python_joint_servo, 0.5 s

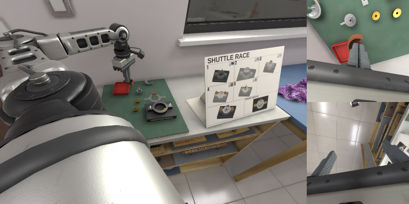R joints 144 37 -103 107 -44 98 -111, 317 -125 372, 0 0 -100, 0 100 0, 110. L joints 92 107 -92 102 -90 90 -64, 269 555 118, 0 -1 -100, -86 -51 0, 3. Torso joints 354. Base. Head 55 45. Camera 87 67 450, 41 58 -70, 82 -57 0
right.servo_j([2.508, 0.641, -1.791, 1.868, -0.761, 1.706, -1.943])
right.gripper.move(0.110)
left.servo_j([1.603, 1.865, -1.598, 1.783, -1.573, 1.573, -1.118])
left.gripper.move(0.003)
torso.move(0.354)
base.move(0.000, 0.000, 0.000)
head.move(0.958, 0.779)

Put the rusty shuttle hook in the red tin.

right.servo_j([2.509, 0.641, -1.791, 1.865, -0.760, 1.709, -1.944])
left.servo_j([1.549, 1.857, -1.680, 1.525, -1.557, 1.440, -1.586])
left.gripper.move(0.000)
torso.move(0.353)
